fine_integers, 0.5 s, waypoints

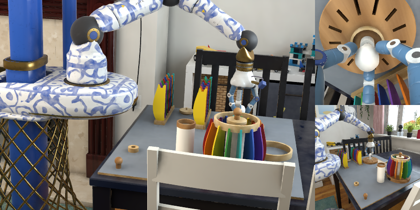R 593 143 86, 0 1 -100, -95 -32 0, 34, tips 0 -25 147, 22 9 146, -21 15 146. Base. Camera 632 -1666 640, -18 94 -29, 98 20 4
59338,14333,8618,-25473,18266,69,3404,0,-2515,14703,2231,863,14587,-2104,1526,14600,0,0,0

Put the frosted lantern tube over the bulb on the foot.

59155,14058,11654,-25557,18154,72,7829,0,-4653,14683,4113,2287,14687,-4119,2433,14633,0,-2,0
